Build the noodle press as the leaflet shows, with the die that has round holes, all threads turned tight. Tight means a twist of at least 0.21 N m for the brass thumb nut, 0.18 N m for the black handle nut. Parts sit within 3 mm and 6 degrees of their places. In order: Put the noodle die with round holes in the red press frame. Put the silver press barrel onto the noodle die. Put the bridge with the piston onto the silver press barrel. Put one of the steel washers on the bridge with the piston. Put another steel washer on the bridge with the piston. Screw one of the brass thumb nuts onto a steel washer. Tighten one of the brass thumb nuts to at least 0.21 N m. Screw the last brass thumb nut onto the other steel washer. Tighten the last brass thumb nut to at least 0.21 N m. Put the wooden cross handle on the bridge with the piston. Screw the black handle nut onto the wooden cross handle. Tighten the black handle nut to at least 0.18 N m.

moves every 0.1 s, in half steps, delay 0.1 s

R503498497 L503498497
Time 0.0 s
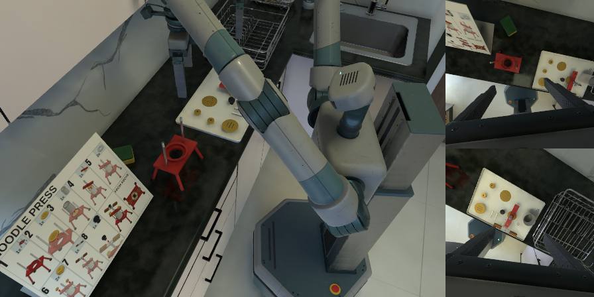C551 R514686551500600500505500600128e593647568 L472669454500600500505500600128e524643400

L503500497
hold
Le496496499
R501498498
Re498492506 Le495486490
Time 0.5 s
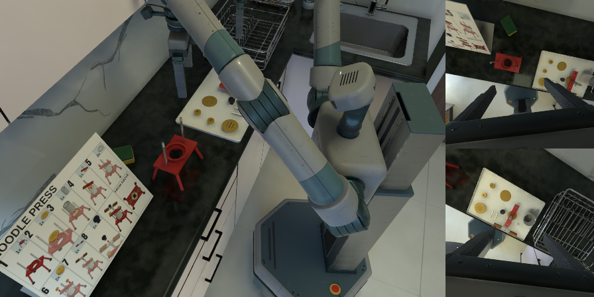C551 R515686551500600500505500600128e593647568 L472670454500600500505500600128e524643400

Re499492508 Le494484487
Re500488511 Le494478483
Re500488511 Le494476483
Re500486511 Le494474483
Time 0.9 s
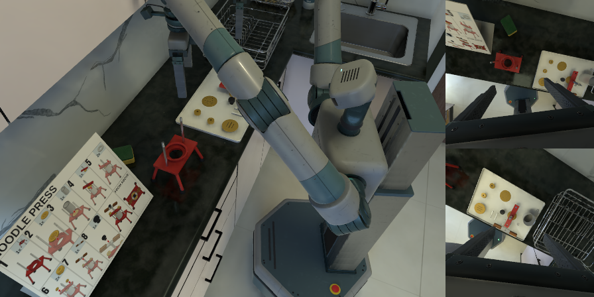C551 R514686551500600500505500600128e593645569 L472669454500600500505500600128e523639396

Re499484513 Le494472483
Re499482514 Le493468480
R503500497e500482515 Le493466480
Re500480515 Le491464479
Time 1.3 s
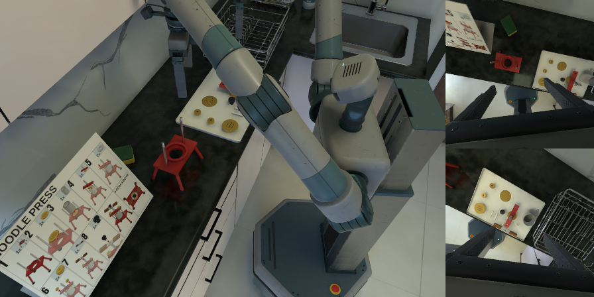C551 R514686551500600500505500600128e593643571 L472669454500600500505500600128e523635394

Re500478517 L501500496e491462479
Re500476517 Le489460479
Re499474519 Le488458480
Re499474519 Le488458480
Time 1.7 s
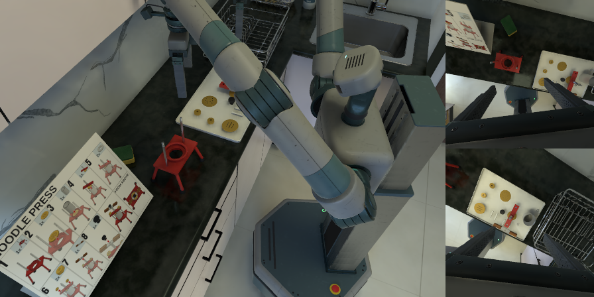C551 R514686551500600500505500600128e594638574 L472670454500600500505500600128e522626389

Re497472518 Le488456480
Re497472518 Le488456482
Re497470518 Le487456484
Re496472520 Le487456484
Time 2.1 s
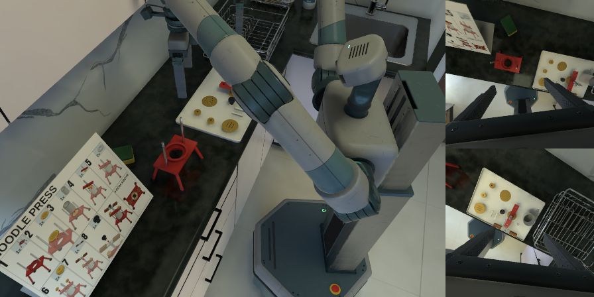C551 R514686551500600500505500600128e594635576 L472670454500600500505500600128e520620386

Re496472520 Le486456486
Re495470519 Le485456488
Re495470519 Le485456490
Re495470519 Le485456490
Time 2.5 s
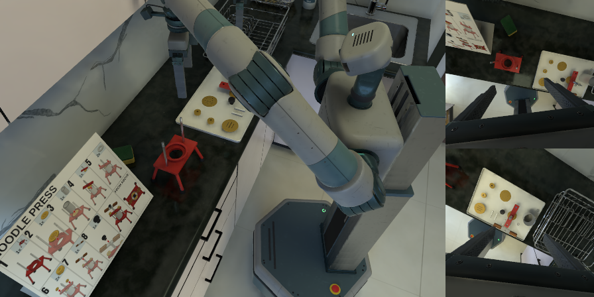C551 R514686551500600500505500600128e594630579 L472670454500600500505500600128e519613383

Re493470519 Le484458492
Re493470517 Le484458492
Re493470517 Le483458493
Re492470516 Le484458496
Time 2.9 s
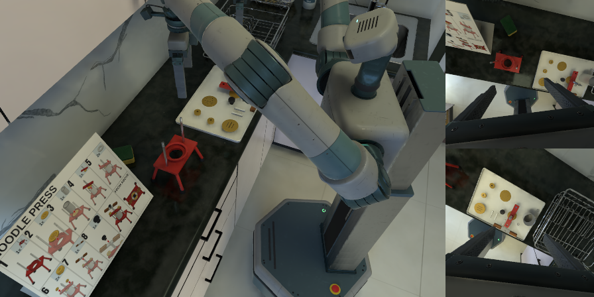C551 R514686551500600500505500600128e593625582 L472670454500600500505500600128e517605381

Re492470516 Le484460496
Re492470516 Le484460498
Re490470515 Le484460498
Re490470515 Le483460500
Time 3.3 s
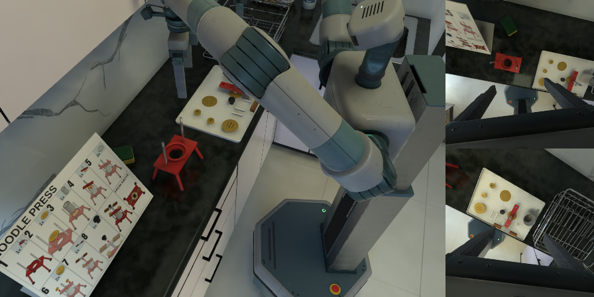C551 R514686551500600500505500600128e593620585 L472670454500600500505500600128e514598380

Re490470513 Le483460500
Re490470513 Le482462502
Re489470513 Le482462502
Re489468513 Le481462503
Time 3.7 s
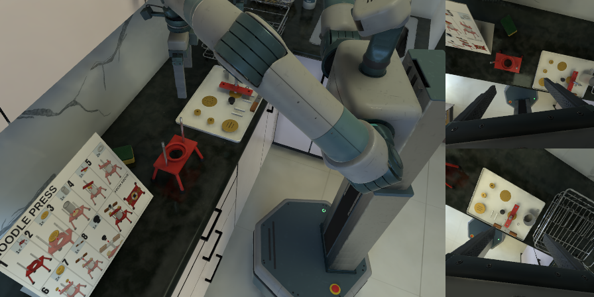C551 R514686551500600500505500600128e591614588 L472670454500600500505500600128e512589379

Re489468513 Le483462504
Re489470513 Le483464504
Re487470510 Le483466506
Re487470510 Le483466506
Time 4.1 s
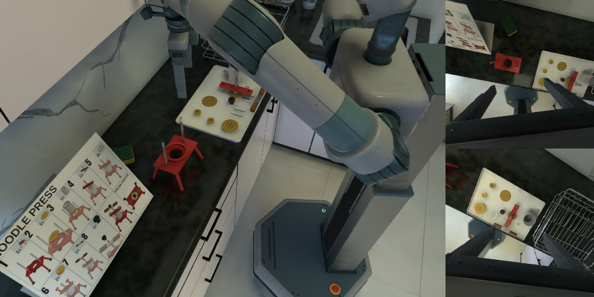C551 R514686551500600500505500600128e590608590 L472670454500600500505500600128e509583379

Re487470510 Le483466506
R501496498e487470510 Le482466508
Re486468509 Le482466508
Re486468509 Le484468509
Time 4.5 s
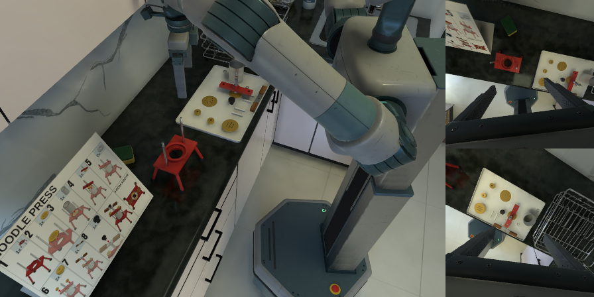C551 R514686551501600500505500600128e588603591 L472670454500600500505500600128e507577380

R503496497e488472508 L503496497e486472509
Re489476506 Le486476507
R503496497e490480505 Le488480508
Re490480505 Le488484508
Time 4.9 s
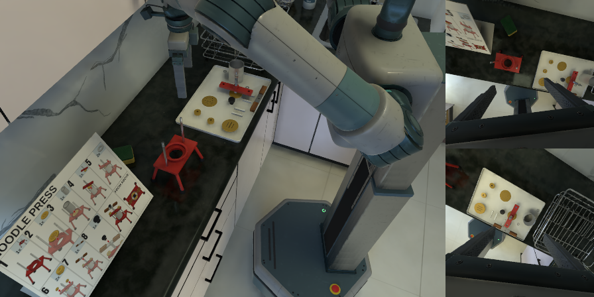C551 R514686551501600500505500600128e587600592 L472670454500600500505500600128e505573380

Re490482505 Le490486509
Re490484503 Le491488507
Re492486503 Le491490507
hold
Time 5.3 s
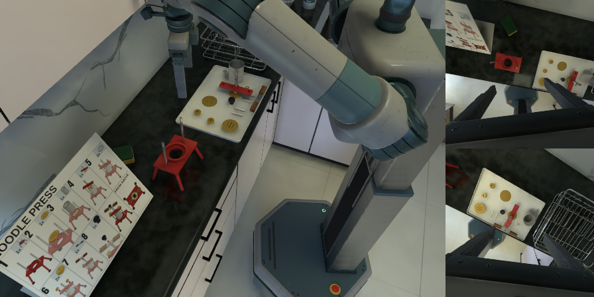C551 R514686551500600500505500600128e585597593 L472670454500600500505500600128e504569381

Re493490502 Le493494506
hold
R503494499e493492502 Le493496506
hold
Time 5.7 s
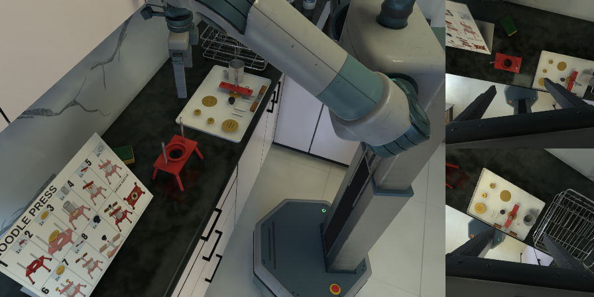C551 R514686551500600500505500600128e585595593 L472670454500600500505500600128e503568382

hold
hold
R503498497
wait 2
L498496478
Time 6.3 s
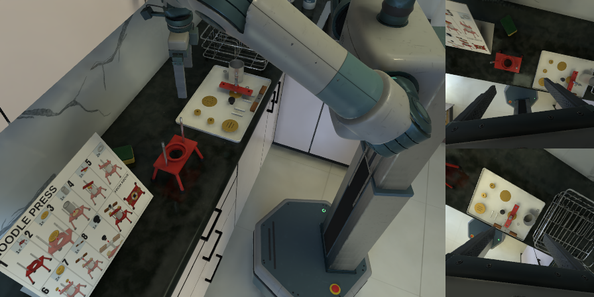C551 R514686551500600500505500600128e585595593 L472670454500600500505500600128e503567382

L495496453
L488496416
L485498386e504496409
L480498365e508496393
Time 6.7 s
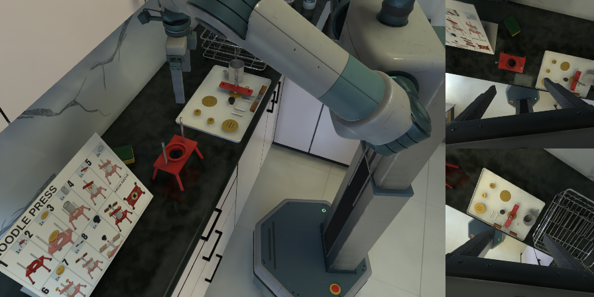C551 R514686551500600499505501600128e585595593 L470669443500600500505500600128e503566372

L479498356e504510377
L478498354e502526365
L481498353e501544356
L479500352e506550358
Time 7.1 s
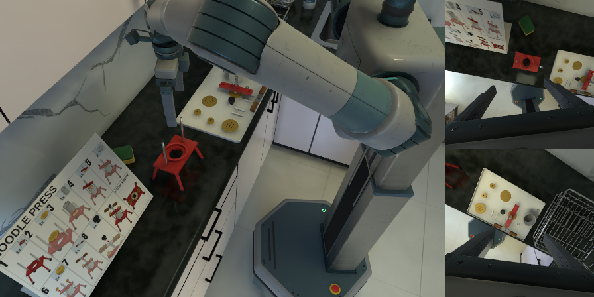C551 R515686551500600500505500600128e585595593 L467669423500600501505499600128e504567356

L479498352e514550366
L479498352e520558368
L479498352
L479500352
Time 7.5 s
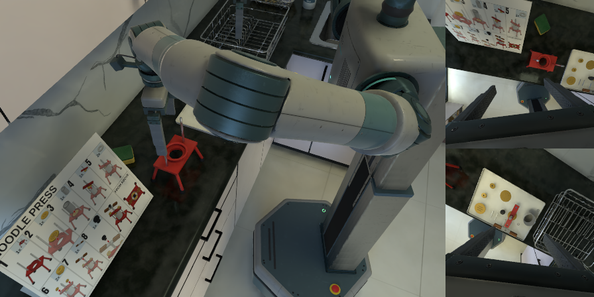C551 R514686551500600500505500600128e585595594 L463669399500600501505499600128e507575332

L478498354e538552392
L479498352e539558397
L479498352e542554405
L479500352e546546417
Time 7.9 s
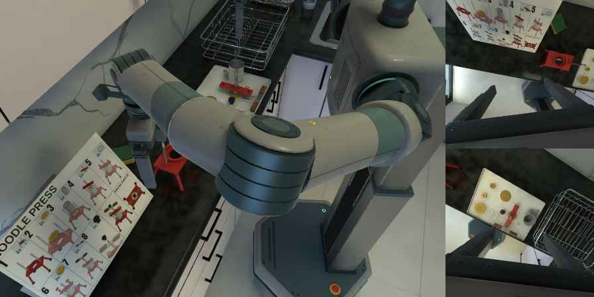C551 R514686551500600500505500600128e585595594 L459669375500600501505499600128e513584313

L478500354
L479498358e542552433
L480498365
L484498388
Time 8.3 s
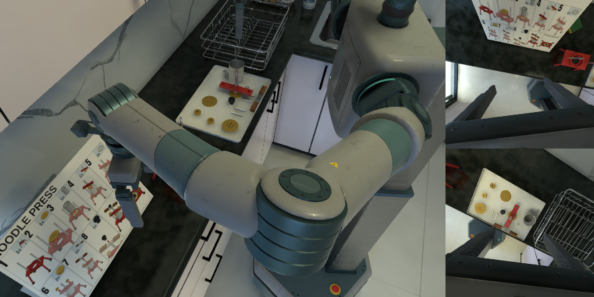C551 R515686551500600500505500600128e585595594 L455669349500600501505499600128e523595297

L489500414
L494498450
L499498476
hold
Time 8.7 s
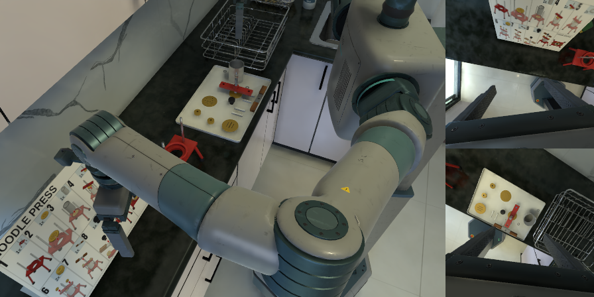C551 R514686551500600500505500600128e585595593 L454669338500600500505500600128e526598293

hold
hold
hold
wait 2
L504496500
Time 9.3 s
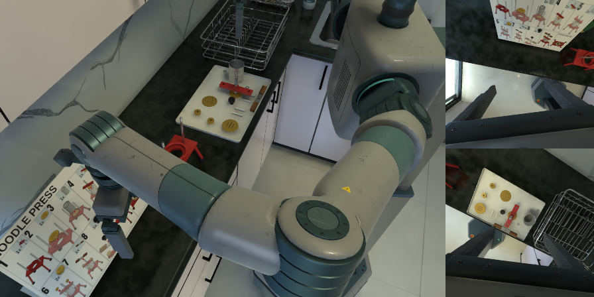C551 R514686551500600500505500600128e585595593 L454669337500600500505500600128e526598293

hold
hold
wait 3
R502498501500502500500
R503500503500504500500
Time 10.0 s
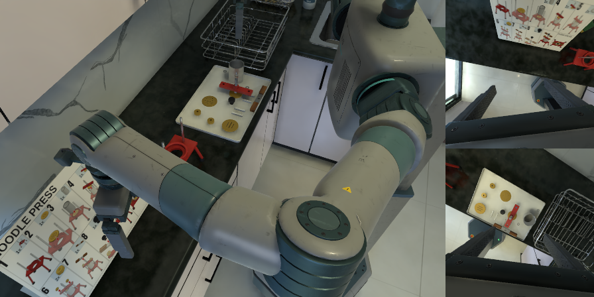C551 R514686551500600500505500600128e585595593 L454669337500600500505500600128e526598292

R504500506499508502500
R507502509499512502500
R508502512497516501500
R510504513497518501500
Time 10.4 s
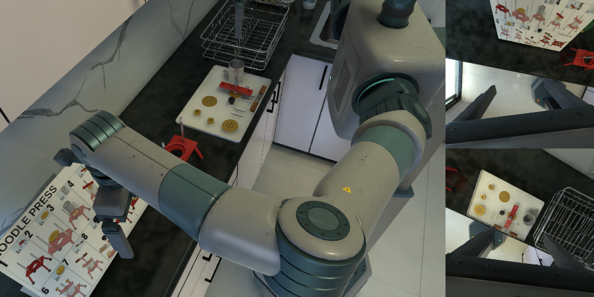C551 R515686552500600499511501599128e587597594 L454669337500600500505500600128e526598292

R509506514497522501500
R511510515497524501500
R510512517496528500500
R511514515495530502500e522534511
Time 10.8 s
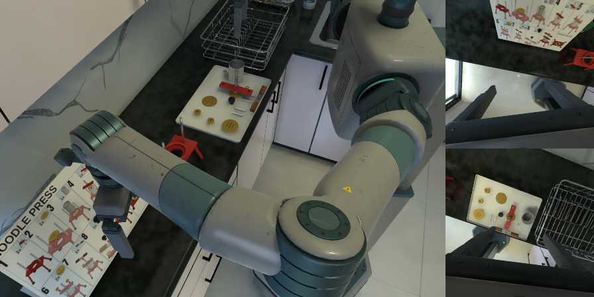C551 R516688555499600497524503597128e590601596 L454669337500600500505500600128e526598292

R509516514493532502500e522538511
R510518513494534500500e521544513
R509522510492536499500e516554513
R506524507492538499500e516556513
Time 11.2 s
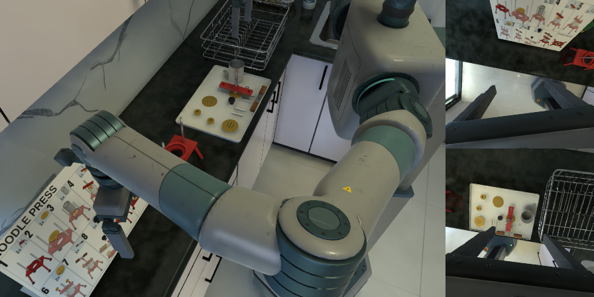C551 R517690557498600494540507591128e593606597 L454669337500600500505500600128e526598292

R504528501492538499500e510564513
R503530497491538496500e506566511
R499532491491538496500e502572512
R494534487491538496500e492580510
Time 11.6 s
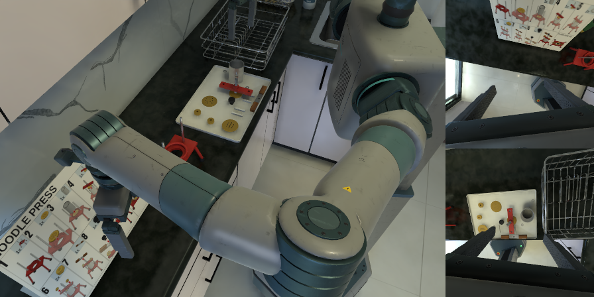C551 R517696557497599488561511578128e596617599 L454669337500600500505500600128e526598292

R490534481491536496500e486582509
R485534477490536494500e478580506
R481532471490534494500 L503500499
R477530465492534493500
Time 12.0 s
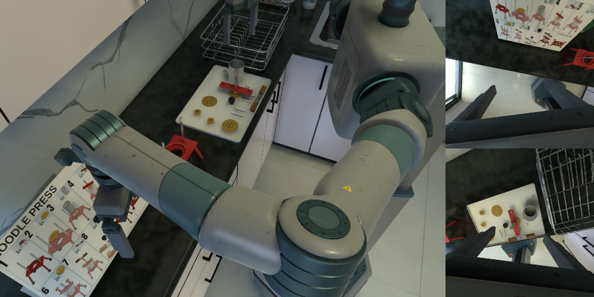C551 R515701555497599484575513565128e595626600 L454669338500600500505500600128e526597292

R474528462494532493500e455568499
R469526458494530493500e448562497
R467522457495528491500e442552494
R466518456497526492500e436544492
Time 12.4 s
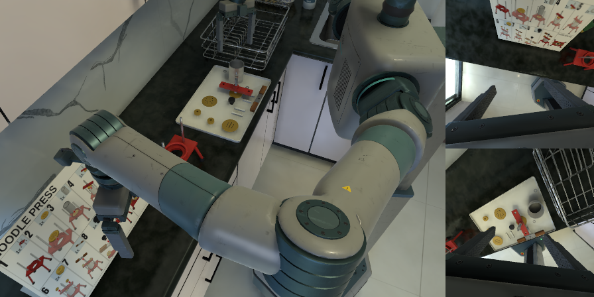C551 R510706548498598480586512550128e589636600 L454669337500600500505500600128e526597292

R464514456498524493500e433542489
R462510455501524492500e428536487
R462508455503522493500e428526487
R461504457505522493500e426516486
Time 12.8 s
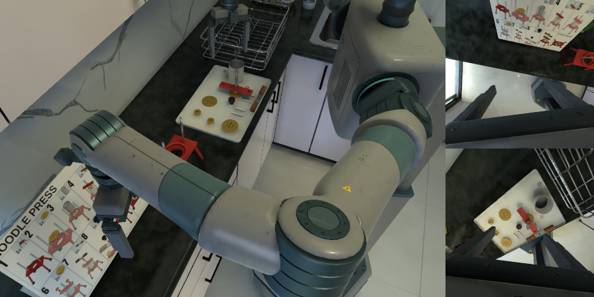C551 R504709541500598479593507537128e579643599 L454669337500600500505500600128e526597292

R462500461506520496500e427512482
R463496464508518497500e431504484
R464492466508518497500e430496481
R467490470510516497500e429492478
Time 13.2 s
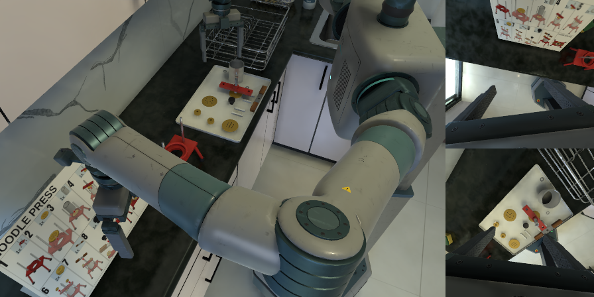C551 R497709534502599484597503525128e565645595 L454669337500600500505500600128e527598292

R467488474512516498500e436490481
R468488477512516498500e437486479
R471486480512514498500e445484482
R474484483511512500500e449480482
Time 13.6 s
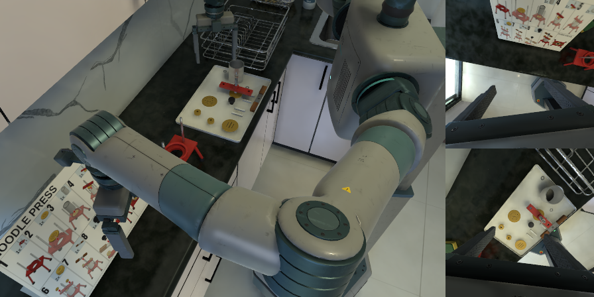C551 R491707530502599490599500516128e555643592 L454669337500600500505500600128e527598292

R477484487510512502500e455482482
R478486489510510502500e459482484
R481486493510510502500e460480482
R485488494508508501500e465482484
